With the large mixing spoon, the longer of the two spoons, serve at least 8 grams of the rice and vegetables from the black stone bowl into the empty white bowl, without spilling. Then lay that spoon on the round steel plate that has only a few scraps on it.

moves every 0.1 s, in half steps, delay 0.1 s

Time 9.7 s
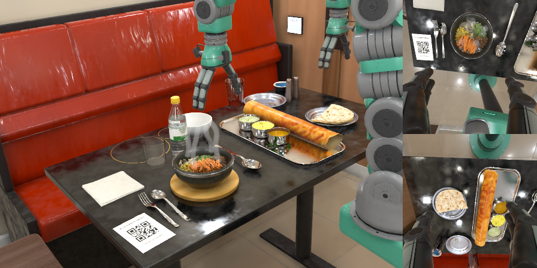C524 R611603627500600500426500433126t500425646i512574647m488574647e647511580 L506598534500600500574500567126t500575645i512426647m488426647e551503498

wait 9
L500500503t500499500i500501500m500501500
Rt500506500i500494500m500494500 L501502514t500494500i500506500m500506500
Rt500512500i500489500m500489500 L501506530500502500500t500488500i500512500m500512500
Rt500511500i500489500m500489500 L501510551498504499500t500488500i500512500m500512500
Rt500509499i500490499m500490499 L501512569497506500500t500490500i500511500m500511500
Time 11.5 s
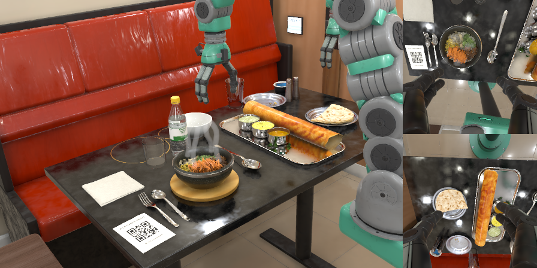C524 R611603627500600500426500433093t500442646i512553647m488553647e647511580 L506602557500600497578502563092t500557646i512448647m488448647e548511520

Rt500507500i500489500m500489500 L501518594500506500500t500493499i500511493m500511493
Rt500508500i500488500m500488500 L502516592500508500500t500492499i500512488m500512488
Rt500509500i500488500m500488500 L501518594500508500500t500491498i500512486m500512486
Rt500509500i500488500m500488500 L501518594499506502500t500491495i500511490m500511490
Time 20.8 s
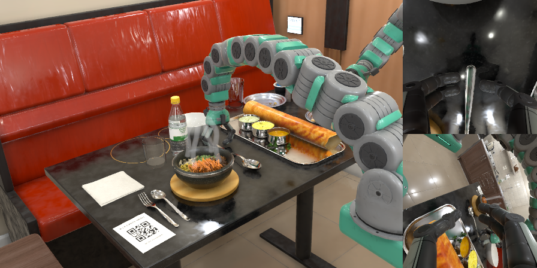C524 R607625594434536434448415506030t500476645i512523647m488523647e679548614 L505675614500600493585504552030t500524629i512477630m488477630e532575570

L500510500
L500512500
L500512500
L500498500t500500501
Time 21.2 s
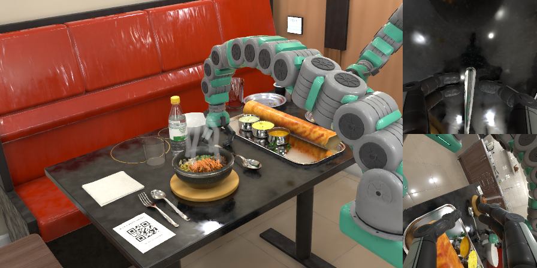C524 R607625594434536434448415506030t500476645i512523647m488523647e679548614 L505677614500600494586503552030t500524628i512477629m488477630e532576570

hold
Lt500500501i500500501
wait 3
Lt500495500i500505500m500505500
L501502498
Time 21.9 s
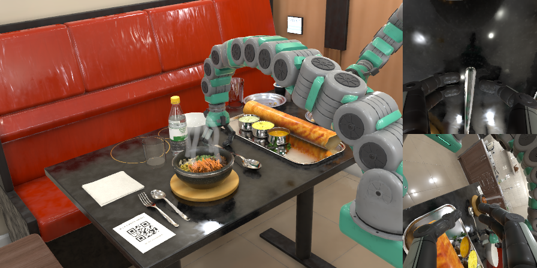C524 R607625594434536434448415506030t500476645i512523647m488523647e679548614 L505676614500600493585504552030t500524629i512477631m488477630e532576570

Li500505500
L500500500t500497500i500505500m500505500
Li500505500m500505500
L500502500t500498500i500505500m500505500
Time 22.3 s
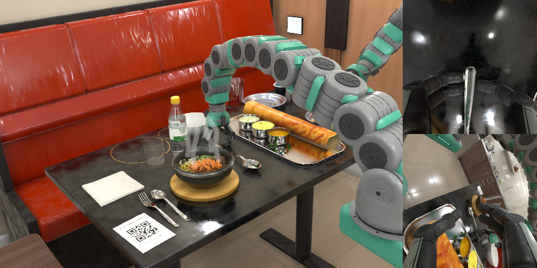C524 R607625594434536434448415506030t500476645i512523647m488523647e679548614 L505676614500600493585504552020t500519629i512482631m488482630e532576570

Lt500497500i500505500m500505500
Lt500497500i500505500m500505500
L500500500t500496500i500505500m500505500
Lt500501500i500501500m500501500
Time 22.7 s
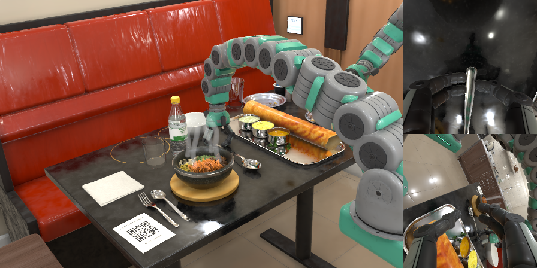C524 R607625594434536434448415506030t500476645i512523647m488523647e679548614 L505676614500600493585504552012t500516629i512488631m488488631e532576570

L500502500t500498498i500501498m500501498
Lt500497498i500502498m500502498
Lt500496498i500503498m500503498
L500500500i500503499m500503499
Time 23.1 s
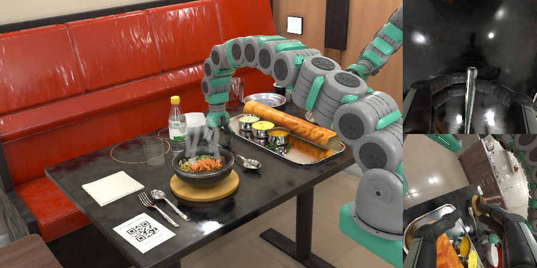C524 R607625594434536434448415506030t500476645i512523647m488523647e679548614 L505676614500600493586504552011t500517629i512488630m488488630e532576570

hold
hold
L500490500506500502500
L499480502510500504500
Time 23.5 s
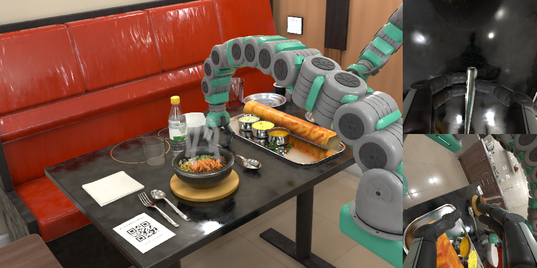C524 R607625594434536434448415506030t500476645i512523647m488523647e679548614 L505676614499600495586503552011t500516629i512488631m488488631e532574569

L500470500513500503500
L500466503517502504500
L500458506520504507500
L503452508521504510500
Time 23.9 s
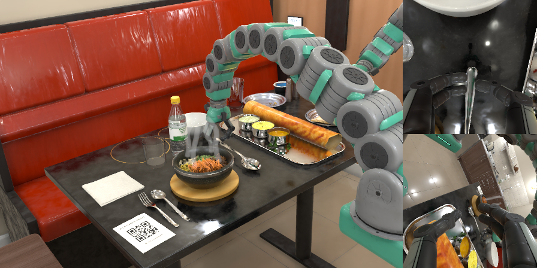C524 R607625594434536434448415506030t500476645i512523647m488523647e679549614 L505669615496600506586500551011t500516629i512488631m488488631e534567566

L508448515521508510500
L511444520524514513500
L519450521524518513500t500496498i500504498m500504498
L525448527525522511500
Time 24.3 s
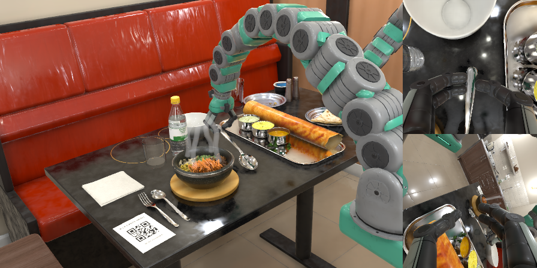C524 R607625594434536434448415506030t500476645i512523647m488523647e679549614 L507658619488596524590500544011t500516629i512488631m488488631e541555560

L533458526520526507500
L536462529519530506500
L542476525513534503500
L546482524510536504500
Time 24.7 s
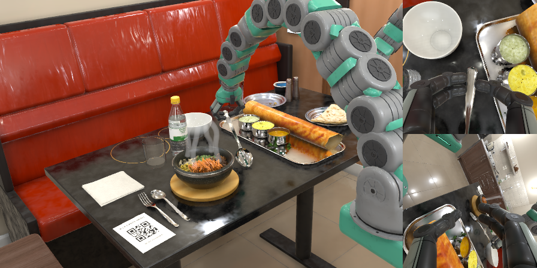C524 R607625594434536434448415506030t500476645i512523647m488523647e679549614 L514649625490591541597500524011t500516629i512488631m488488631e545547554

L551488518507536501500
L556494512503538500500
L558498503501538498500
L561500497501538498500
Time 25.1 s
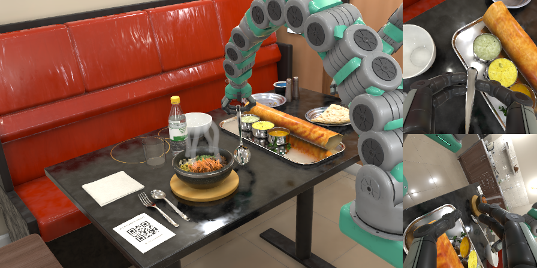C524 R607625594434536434448415506030t500476645i512523647m488523647e679548614 L526647629501589546600501497011t500516629i512488631m488488631e545545552

L560500491500538500500
L560500486498538499500
L560500480498536499500
L559500477498538499500
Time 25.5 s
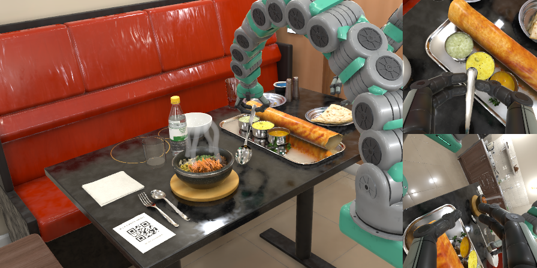C524 R607625594434536434448415506030t500476645i512523647m488523647e679549614 L540647627514589544595501469011t500516629i512488631m488488631e545545550

L556500472498538499500
L554502468498538499500
L551502465498538499500
L548500463498538499500
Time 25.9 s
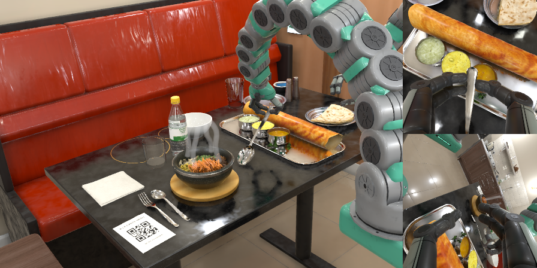C524 R607625594434536434448415506030t500476645i512523647m488523647e679548614 L553647620525589538582501443011t500516629i512488631m488488631e546544547

L545500457498538499500
L542500454500538500500
L538500453500536500500
L536500449498536499500
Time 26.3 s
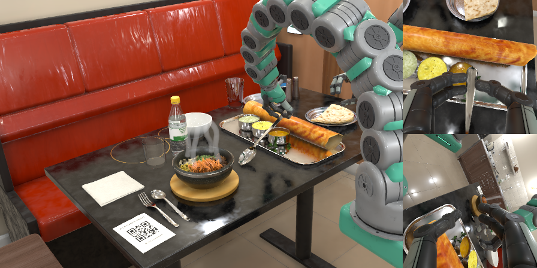C524 R607625594434536434448415506030t500476645i512523647m488523647e679549614 L563647611535589530563501422011t500516629i512488631m488488631e546543543

L533500444497538500500
L527500441499538502500
L523502440500538500500
L520500438500538500500
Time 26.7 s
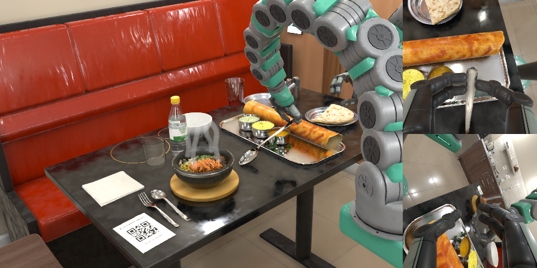C524 R607625594434536434448415506030t500476645i512523647m488523647e679549614 L571647598541589519539502408011t500517629i512488631m488488631e545542539

L514500435502538501500
R498500499 L508500433502538501500
R488504495e483498498 L502500433500538500500
R475508489e466500497 L500500433500538500500
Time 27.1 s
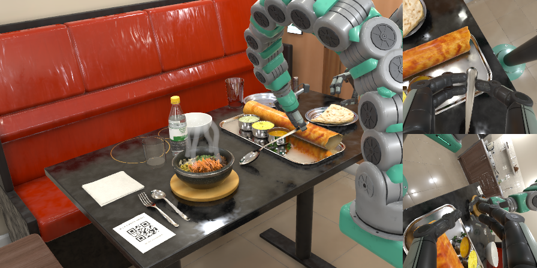C524 R606626594434536435448415506030t500476645i512523647m488523647e678548614 L574647582545589508508505400011t500517629i512488631m488488631e543540531

R459516480e456506496 L494502434501536498500
R443520471 L488502434501536498500
R435522468 L484500433500538500500
R431524467 L480500435500538500500
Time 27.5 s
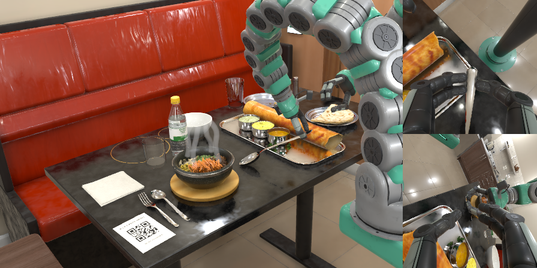C524 R595630588434536434448415506030t500476645i512523647m488523647e667551613 L573647567546589497480507402011t500517629i512488631m488488631e539540525

R430526468 L474500438501538498500
R428526467e448524492 L470500440503538500500
R429524465 L465500440500536500500
R434524466502502501500 L459500443500536500500
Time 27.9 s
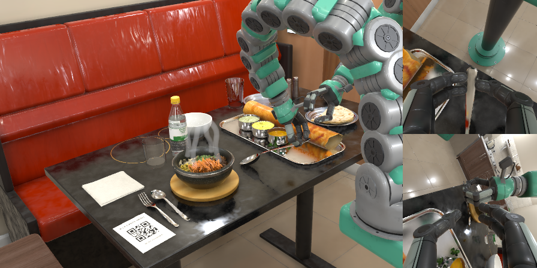C524 R579636580434536434448415506030t500476645i512523647m488523647e654556611 L568647553544589486453510412011t500517629i512488631m488488631e535540518

R444524467 L458500451500534500500
R451522468 L460502457500532500500
R457522468 L468502470500524500500
R461524466 L477500480500514500500
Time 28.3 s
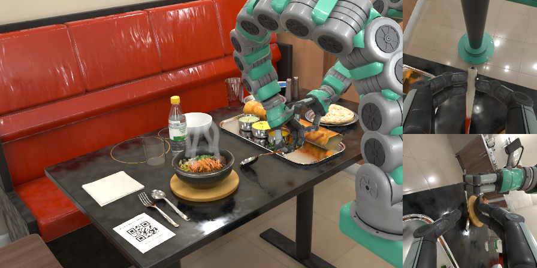C524 R568641573434536434448415506030t500476645i512523647m488523647e644561608 L560647544541589478435512425011t500517629i512488631m488488631e532540515

R462524464 L488500490
R463524463e472526489 L495500496499502502500
R463526463
R465526464
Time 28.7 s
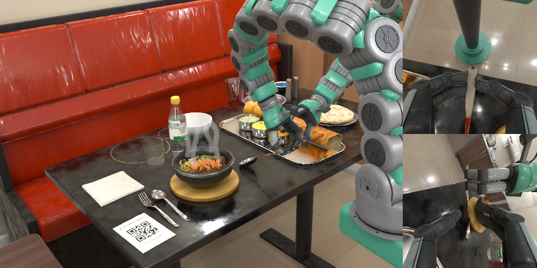C524 R560646565434536434448415506030t500476645i512523647m488523647e636566606 L559647542540589476432511427011t500517629i512488631m488488631e532540514

R472520471
R480512477
R489506488
hold
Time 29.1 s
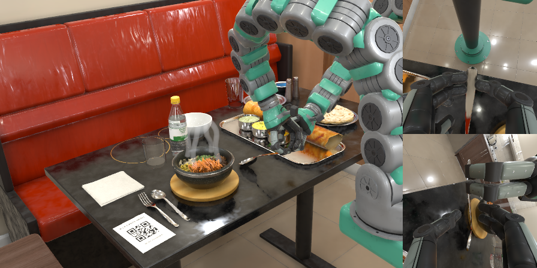C524 R555650560434536434448415506030t500476645i512523647m488523647e632569604 L558647542540589476432511427011t500517629i512488631m488488631e532540514

R500500500
hold
R498500499
R492504493
R486508485
R482510481
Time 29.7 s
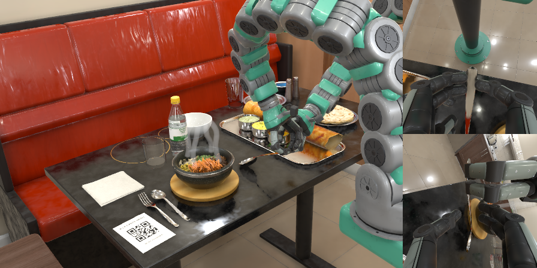C524 R554650559434536434448415506030t500476645i512523647m488523647e630570603 L558647542540589476432511427011t500517629i512488631m488488631e532540514

R479512482
R479512482
R485510484
R492506491
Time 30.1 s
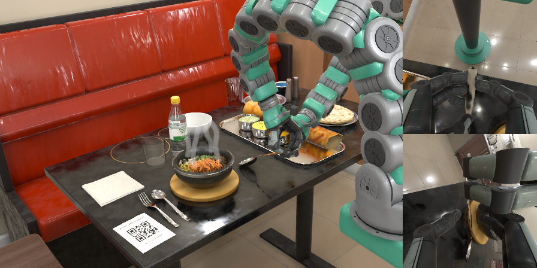C524 R550653555434536434448415506030t500476645i512523647m488523647e625572600 L559647542540589476432511427011t500517629i512488631m488488631e532540514

R497502497
hold
hold
Rt500503500i500497500m500497500
Rt500505500i500495500m500495500
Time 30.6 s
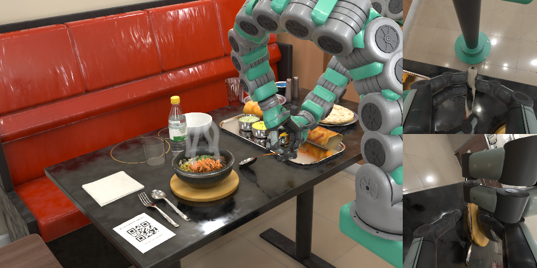C524 R549653554433536435448415506030t500476645i512523647m488523647e625572600 L558647542540589476432511427011t500517629i512488631m488488631e532540514

Rt500505500
Rt500505500i500495500m500495500
Rt500505500i500495500m500495500
Rt500505500i500495500m500495500
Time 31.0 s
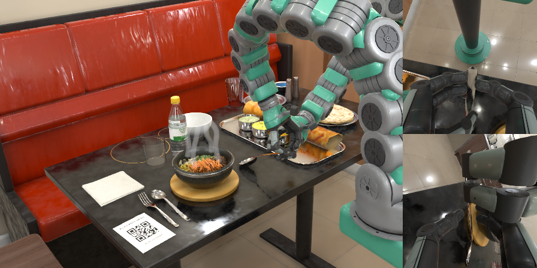C524 R549653554433536435448415506019t500482645i512518647m488518647e625572600 L559647542540589476432511427011t500517629i512488631m488488631e532540514

Rt500505500i500495500m500495500
Rt500505500i500495500m500495500
Rt500505500i500495500m500495500
Rt500505500i500495500m500495500
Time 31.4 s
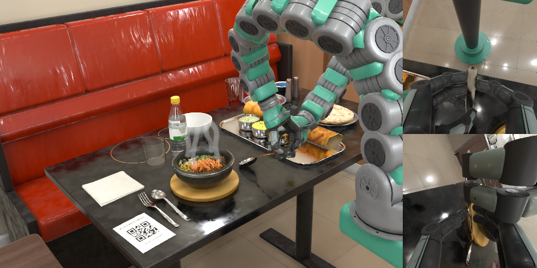C524 R549653554433536435448415506006t500488645i512511647m488511647e625572600 L558647542540589476432511427011t500517629i512488631m488488631e532540514

Rt500505500i500495500m500495500
Rt500505500i500495500m500495500
Rt500505498i500496498m500496498
Rt500514492i500489494m500489494 Lt500496498i500503499
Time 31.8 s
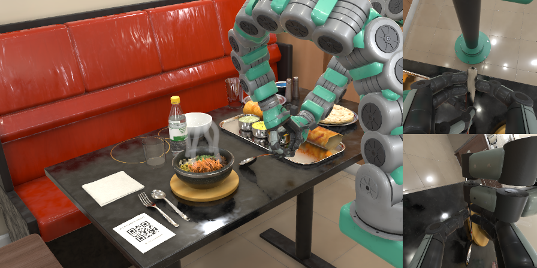C524 R549653554433536435448415506000t500491646i512508648m488508648e625572600 L558647542540589476432511427011t500517630i512488631m488488631e532540514

Rt500523485i500482490m500482490
Rt500525484i500480489m500480489
hold
hold
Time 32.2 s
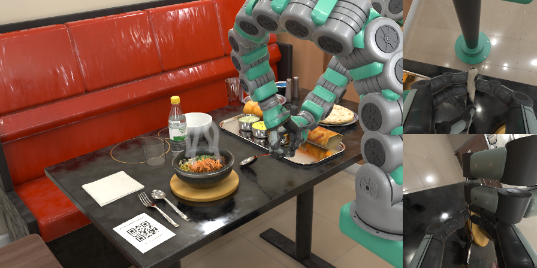C524 R549653554433536435448415506000t500493645i512507646m488507646e625572600 L559647542540589476432511427011t500517630i512489630m488489630e532540514

L500502500t500498499i500501500m500502499
Lt500500499i500500501m500501500
Lt500501500i500499500m500499500
Lt500502500i500498500m500498500
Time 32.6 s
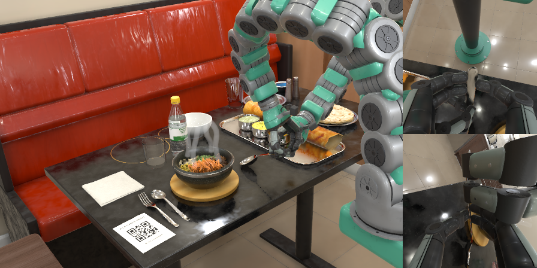C524 R549653554433536435448415506000t500493644i512507646m488507646e625572600 L559647542540589476432511427011t500517630i512489630m488489630e532540514

L500500500t500503500i500497500m500497500
Lt500503500i500496500m500496500
Lt500508500i500490500m500490500
Lt500508499i500488500m500488500
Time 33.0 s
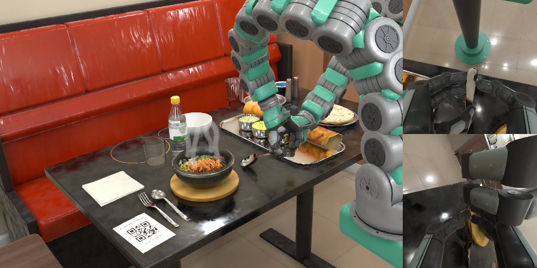C524 R549653554433536435448415506000t500494644i512507646m488507646e625572600 L559647542540589476432511427020t500522630i512484630m488484630e532540514

hold
hold
hold
Lt500500501
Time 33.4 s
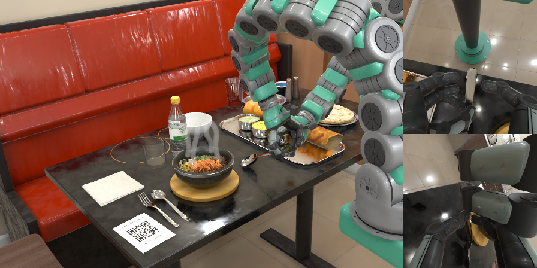C524 R549653554433536435448415506000t500494644i512507646m488507646e625572600 L559647542540589476432511427036t500528629i512474631m488474630e532540514

Lt500499500
Lt500499500
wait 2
L498492499
L494478498
L490462496
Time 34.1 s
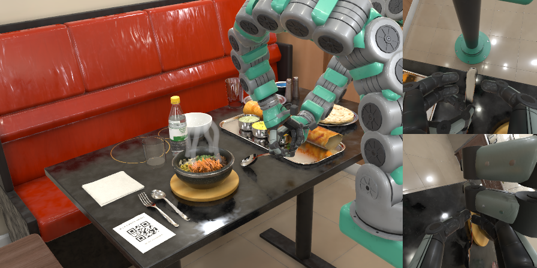C524 R549653554433536435448415506000t500494644i512507646m488507646e625572600 L558646542540589476432511427035t500527629i512474631m488474630e532540514

L488446495
L484436494
L478434494500500500500
L468436491502498504500
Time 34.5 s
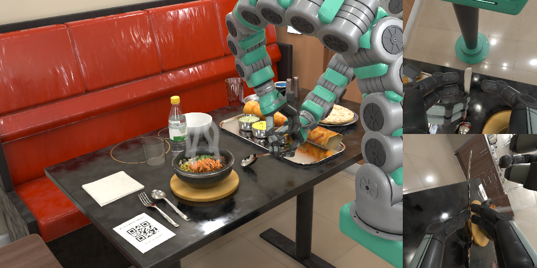C524 R549653554433536435448415506000t500494644i512507646m488507646e625572600 L554632541539589477433511427035t500527629i512474631m488474630e533531507

L451440489503494508500
Rt500522487i500480490m500479490 L437442485504492514500
L422444483506490518500
R501492496503500500500 L414446481507488519500
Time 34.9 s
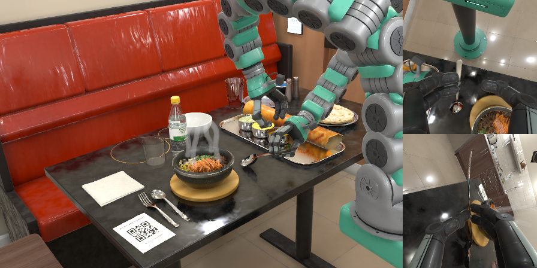C524 R549653554433536435448415506000t500494644i512507646m488507646e625572600 L541619538532593483436508423035t500527629i512474631m488474630e534522497

R504478493506498500500 L412448479507488519500
R505464488508498499500e514456481 L412448479509488521500
R506454484514498499500e518442473 L414448481509488521500
R503450476516496500500e512436462 L414448481509488521500
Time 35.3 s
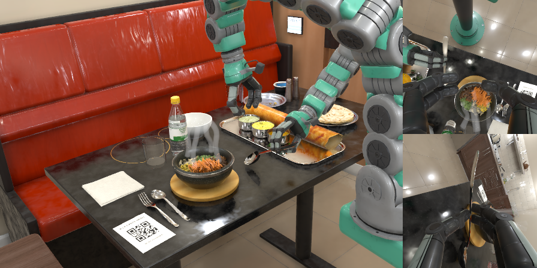C524 R550647552434539436448415501000t500494644i512508646m488506646e627567598 L523609534520597491442504419035t500527629i512474631m488474630e535516490

R500454466514494499500e504438456 L412448479507488522500
R495456445513492498500 L413448475507488522500
R490462423511490499500 L416452469507488519500
R488462410513488501500 L424464450505486515500
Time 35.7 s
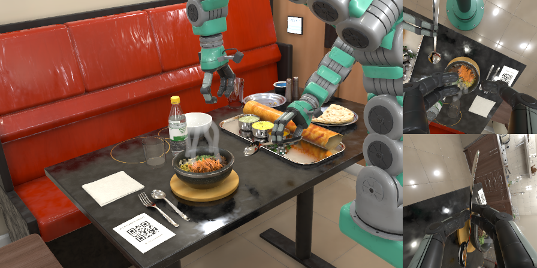C524 R549637539438547438448416488000t500494644i512508646m488506646e627551584 L502596528505600499451501413035t500527629i512474631m488474630e535510480

R486464409513488501500 L438480428504484511500
R481466406510492504500e490468438 L450490411502484507500
R475474407509498508500e503496460 L456496404500484503500
R475488425505504510500e509520484 L467500419500488500500
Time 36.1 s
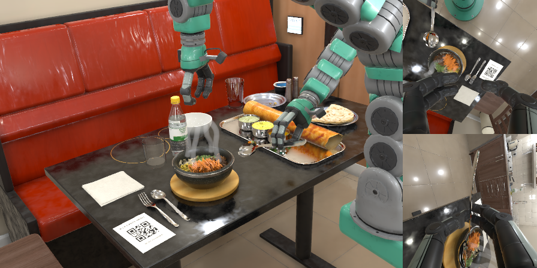C524 R545630519440551438451416479000t500494644i512508646m488506646e625544571 L490593510500600501461501408035t500527629i512474631m488474630e534510466

R481498455502508510500i500479488m500480488e511534502 L479500445500492500500
R486502477499508510500e515542516 L486498464499494502500
R485504484499508510500e519550521 L489498470497496500500
R485504484501508508500e523560522 L489500470497496500500
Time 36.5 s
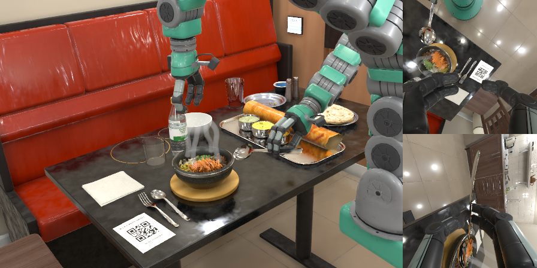C524 R541630512433546442456412481000t500494644i512508646m488506646e627554574 L486593500500600501466500406035t500527629i512474631m488474630e533510459

R486504483501508508500e530576523 L487500470500496500500
R488504477498508509500e528580516 L488500471500496500500
R490502475498506509500e513556503 L490500472500496500500
R490504484499506507500e498528496 L491500477500496500500
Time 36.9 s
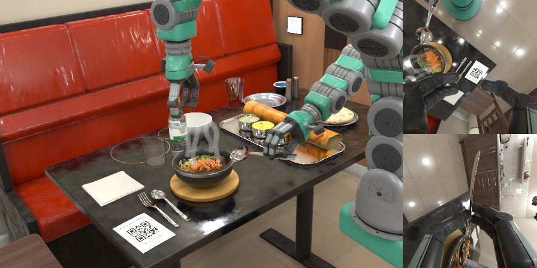C524 R539631507427541445460410485000t500494644i512508646m488506646e632566577 L484593494500600500469500405035t500527629i512474631m488474630e533511456

R489504488500506506500e485504490 L491500477500496500500
R488506490500506506500e470482479 L491500477499496502500
R488506490502506507500e460468470 L491500477499496502500
R489506488502506507500 L490500478500496500500
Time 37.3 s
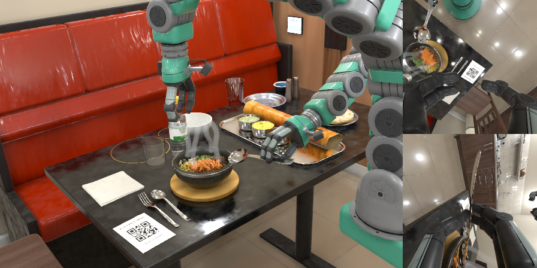C524 R536632505423538448463408486000t500494644i512508646m488506646e629568574 L482593488500600500471500404035t500527629i512474631m488474630e533511452

R488504487499506507500 L490500478
R488504484498506509500e470498474 L491500474500496500500
R475508471498512514500e456516459 L485500450500492500500
R457510455497522524500e434536435 L476502418500488500500
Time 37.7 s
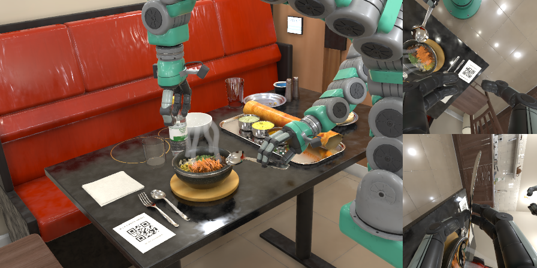C524 R533633501419533452468406489000t500494644i512508646m488506646e621564568 L480593483500600501475501403035t500527629i512474631m488474630e532512449

R450516454499526528500e422552422 L482502399500486500500
R451520462498526530500e424564423 L495502395498486499500
R453518475495524533500 L504500395498486499500
R456522483495522533500t500521488i500477488 L510500394498484499500e525514432
